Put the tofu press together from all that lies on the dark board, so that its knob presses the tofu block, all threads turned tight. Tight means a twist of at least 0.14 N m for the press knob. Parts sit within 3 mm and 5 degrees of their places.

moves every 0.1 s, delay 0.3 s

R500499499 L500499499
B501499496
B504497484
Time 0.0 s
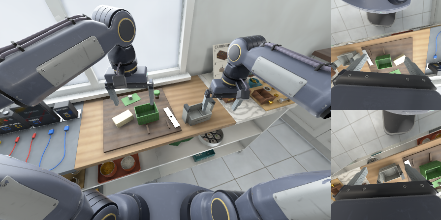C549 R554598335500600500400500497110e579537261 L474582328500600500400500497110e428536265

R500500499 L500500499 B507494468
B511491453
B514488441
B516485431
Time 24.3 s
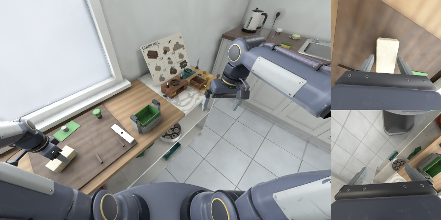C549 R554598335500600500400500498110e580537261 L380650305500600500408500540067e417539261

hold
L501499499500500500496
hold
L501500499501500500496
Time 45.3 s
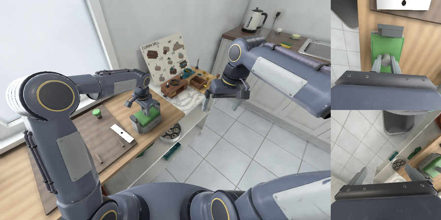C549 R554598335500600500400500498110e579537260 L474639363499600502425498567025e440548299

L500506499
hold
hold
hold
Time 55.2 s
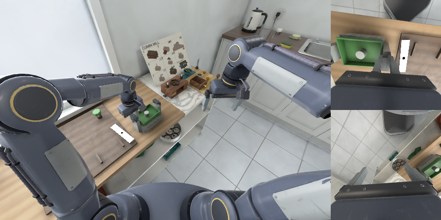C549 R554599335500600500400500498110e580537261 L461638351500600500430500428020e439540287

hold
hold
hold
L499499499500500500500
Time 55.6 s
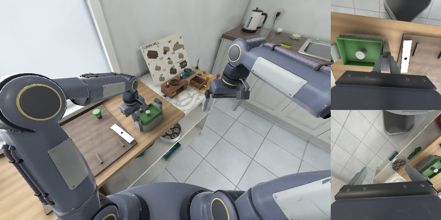C549 R554599335500600500400500498110e580537261 L463638352499600500430499429029e440541288

hold
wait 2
L500495499
L500488499
L500476499
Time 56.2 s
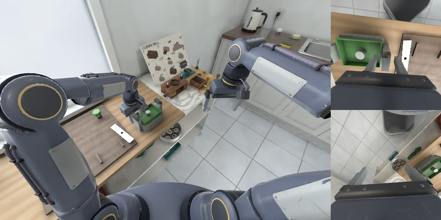C549 R554599335500600500400500498110e579537261 L462638352499600499430499429048e440541288

L497468498
L483470491500498500500
L468477483500496500500
L457489477500495500500
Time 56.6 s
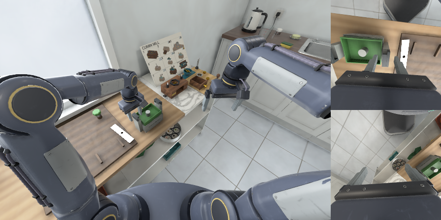C549 R554599335500600500400500498110e579537261 L462630352499600499430499429048e439539284

L455501476500495500500
L466519482500495500500
L478533488500495500500
L490536494500495501500
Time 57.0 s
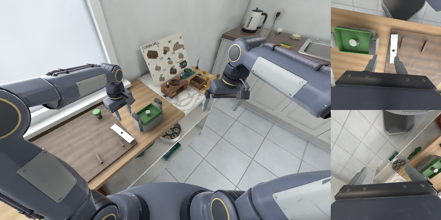C549 R554598335500600500400500498110e580537261 L449624345499600500433499425048e433537276

L496530497500496501500
L499520498
L500511499
L500505499
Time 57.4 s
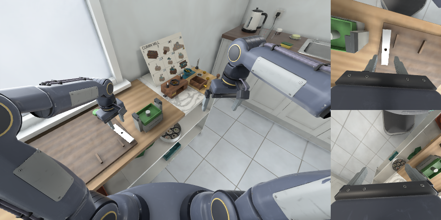C549 R554599335500600500400500498110e580537261 L441636341499600499439499421048e430537274

hold
hold
hold
hold
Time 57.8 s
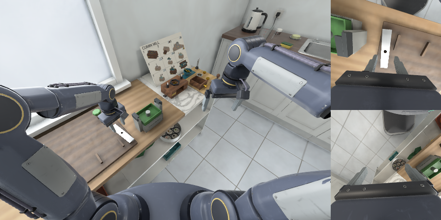C549 R554599335500600500400500498110e580537261 L441641341499600499440499420048e431538277

L500504500
L500511500
L500522500500500499500
L500529500
L500530499
L500527498
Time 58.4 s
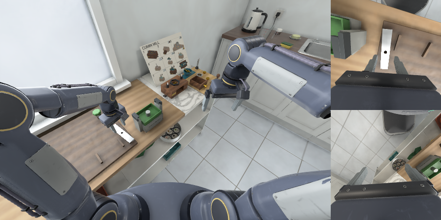C549 R554599335500600500400500498110e580537261 L441646342499600499440499420048e432539281

L499519499
L500512499
L500510499501500500460
L500510499501500499460
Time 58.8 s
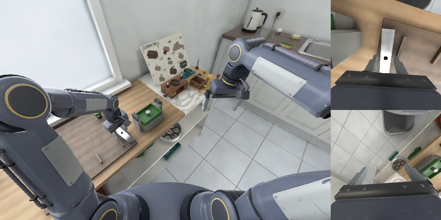C549 R554599335500600500400500498110e579537261 L441656342499600499440499420048e433542287

L500510499501500499460
hold
L503510503504500498463
hold
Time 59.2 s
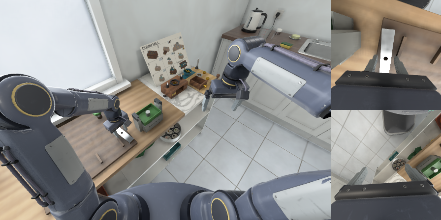C549 R554599335500600500400500498110e579537261 L440656341498600496440496420037e433542289

L500504500
hold
hold
hold
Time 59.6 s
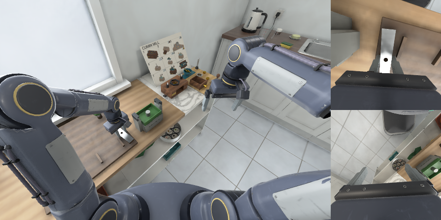C549 R554599335500600500400500498110e579537261 L441657342499600499440499420032e433542289

hold
L500497500
L500490500
L500474499
L500460499
L501449499
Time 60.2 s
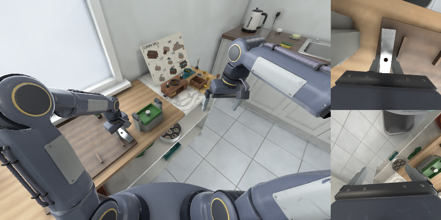C549 R554599335500600500400500498110e580537261 L441656341500600499440499420032e433542287

L501447499500499500500
L503450500500495500500
L505460501500491500500
L509471503500486500500
